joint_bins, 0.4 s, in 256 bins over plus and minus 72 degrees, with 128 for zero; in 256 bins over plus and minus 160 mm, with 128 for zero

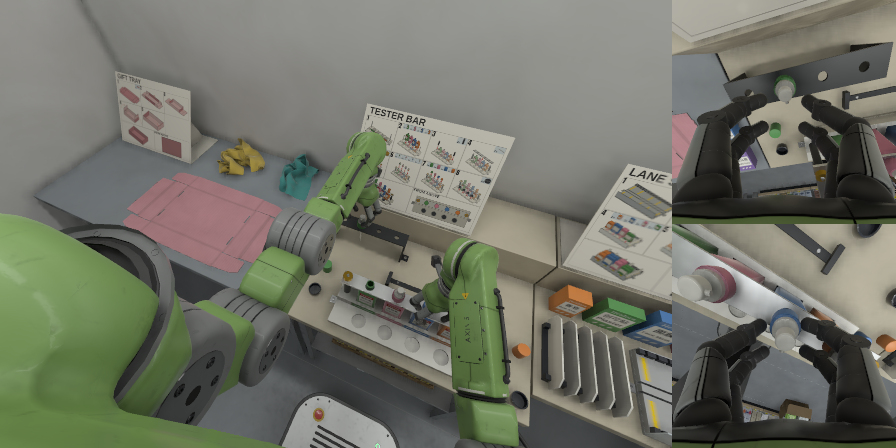R joints -17 -32 78 59 132 132 -152, 427 -89 149, 0 1 -100, 51 -86 -1, 37, tips 18 -26 147, 18 26 147, -18 26 146, -18 -26 147. L joints -1 25 53 14 37 -113 113, 633 184 166, 0 0 -100, -26 -96 0, 37, tips 18 27 147, 18 -26 147, -18 -27 147, -18 26 147. Torso joints 808. Base. Camera 102 30 847, 55 24 -80, 40 -92 0

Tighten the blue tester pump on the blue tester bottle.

128 128 128 128 128 128 128 75 128 128 128 128 128 128 128 128 128 128 128 128 128 131 116 129 122 140 122 74 128 128 128 128 128 128 128 128 128 128 128 128 127 128 128 128
